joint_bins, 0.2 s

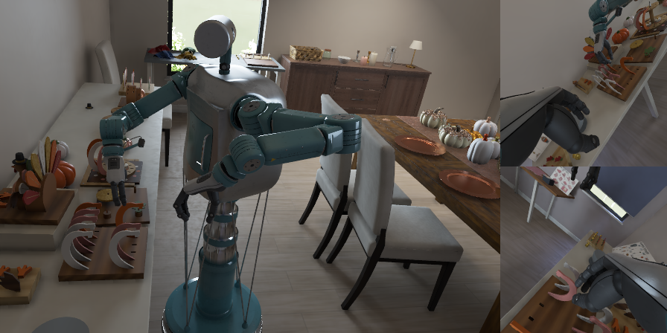R joints 64 5 -67 87 61 -68 2, 430 118 225, -9 3 -100, 34 94 0, 12, tips 14 33 125, 24 61 126, 6 61 125. L joints 66 114 -65 119 121 -52 -37, 320 450 343, 0 0 -100, -82 58 0, 42, tips 15 -18 124, 24 -76 126, 7 -75 125. Torso joints 384. Base. Camera 681 1223 907, -49 -76 -43, -86 49 11

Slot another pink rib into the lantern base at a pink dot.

134 109 112 97 131 148 126 34 128 128 128 128 128 128 128 128 128 128 128 128 128 128 128 128 113 128 128 128 128 128 128 128 128 128 129 128 128 128
